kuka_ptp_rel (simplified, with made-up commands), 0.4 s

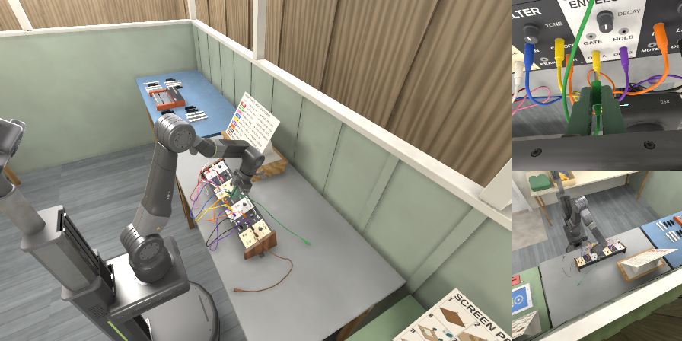R joints -16 36 81 10 86 -162, 473 96 156, -42 6 -91, -8 -100 -3, 9. Torso joints 461. Base. Camera 164 -660 1012, 37 66 -65, 88 -47 2

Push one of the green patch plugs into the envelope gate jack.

PTP_REL {A1 0.32, A2 3.49, A3 -0.58, A4 -0.08, A5 -2.84, A6 -0.80}
GRIP(0.0)
